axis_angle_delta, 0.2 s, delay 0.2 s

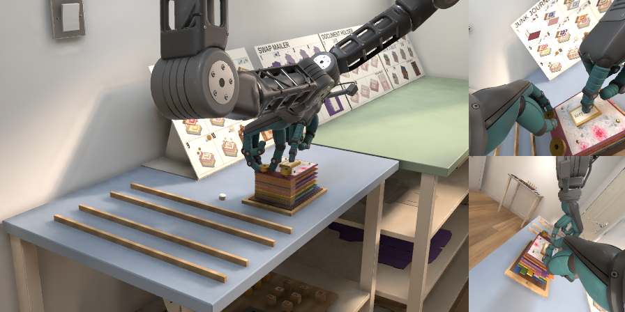R 182 -132 78, -5 15 -99, -25 95 16, 0, tips 33 78 95, 29 109 122, 5 40 64, -10 38 59. L 156 1 88, 0 0 -100, -95 -31 0, 15, tips 21 -32 124, 23 -64 126, 6 -60 125, -10 -40 63. Base. Camera -704 787 496, 74 -60 -32, -63 -78 0

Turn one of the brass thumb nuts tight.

right position: 0.0 -0.3 -0.5; rotation: -0.95 -0.32 0.06 1.3; thumb: 0.0 0.0 0.0; index: -0.1 -0.7 0.2; ring: 0.0 -0.1 0.0
left position: -0.1 -0.1 0.0; rotation: -0.01 0.00 -1.00 42.4; gripper: 0.0; thumb: -0.8 -1.6 -0.6; index: -0.2 1.1 -0.4; middle: 0.0 0.8 -0.3; ring: 0.0 0.0 -0.4
base: 0.0 0.0 0.0
